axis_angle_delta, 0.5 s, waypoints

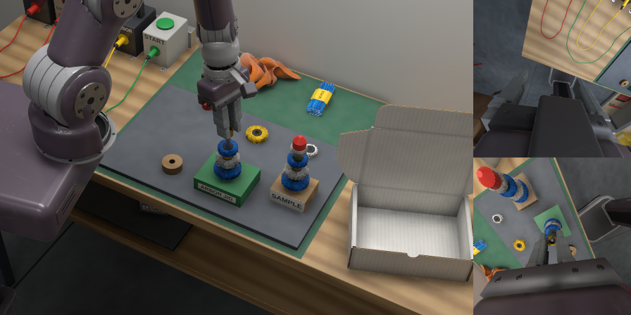R 330 -368 177, -9 -15 -99, -88 48 1, 20. L 458 243 317, 0 0 -100, 0 -100 0, 94. Base. Camera -748 -676 1229, 68 18 -71, 29 -96 3

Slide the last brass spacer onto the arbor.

right position: 0.1 0.0 -3.2; rotation: -0.58 -0.81 0.12 0.2; gripper: 1.3
left position: 0.0 0.0 0.0
base: 0.0 0.0 0.0
